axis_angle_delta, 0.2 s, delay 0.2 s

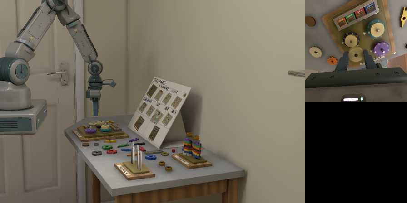R 405 195 104, 0 0 -100, -5 -100 0, 37. Base. Camera 448 -1768 513, 12 98 -18, 99 -12 1

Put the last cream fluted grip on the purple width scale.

position: -2.2 -8.3 -1.4; rotation: -0.66 0.75 0.05 0.3; gripper: 2.7
base: 0.0 0.0 0.0
